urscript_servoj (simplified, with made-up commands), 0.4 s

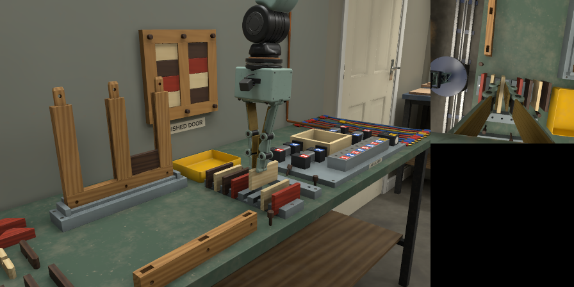R joints -9 33 122 9 25 91, 655 127 105, 0 7 -100, 100 -1 0, 11. Torso joints 135. Base. Camera 87 803 412, 71 -65 -28, -69 -73 -3
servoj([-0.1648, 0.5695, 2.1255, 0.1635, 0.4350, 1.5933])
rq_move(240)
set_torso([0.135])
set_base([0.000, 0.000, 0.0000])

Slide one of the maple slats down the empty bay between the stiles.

servoj([-0.2092, 0.5016, 1.9773, 0.1295, 0.6666, 1.6713])
rq_move(255)
set_base([0.000, 0.000, -0.0002])
